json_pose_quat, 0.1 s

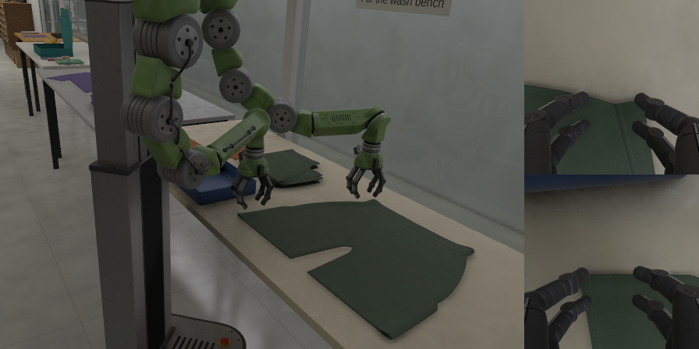R 217 121 846, 0 0 -100, 74 68 0, 49, tips 18 -33 146, 18 32 147, -18 32 147, -18 -32 147. L 566 321 843, -1 0 -100, 86 51 -1, 50, tips 18 33 147, 18 -33 147, -18 -34 147, -18 33 147. Base. Camera 482 -1141 1459, -17 91 -38, 98 21 6
{"right": {"position": [0.217, 0.121, 0.846], "rotation": [0.002, -0.403, -0.915, 0.000], "gripper": 0.049, "thumb": [0.018, -0.033, 0.146], "index": [0.018, 0.032, 0.147], "middle": [-0.018, 0.032, 0.147], "ring": [-0.018, -0.032, 0.147]}, "left": {"position": [0.566, 0.321, 0.843], "rotation": [0.002, -0.497, -0.868, 0.004], "gripper": 0.050, "thumb": [0.018, 0.033, 0.147], "index": [0.018, -0.033, 0.147], "middle": [-0.018, -0.034, 0.147], "ring": [-0.018, 0.033, 0.147]}, "base": [0.000, 0.000, 0.000]}

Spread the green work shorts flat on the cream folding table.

{"right": {"position": [0.217, 0.120, 0.844], "thumb": [0.018, -0.033, 0.147], "index": [0.018, 0.033, 0.147], "middle": [-0.018, 0.033, 0.147], "ring": [-0.018, -0.033, 0.147]}, "left": {"position": [0.566, 0.321, 0.842], "ring": [-0.018, 0.034, 0.147]}}
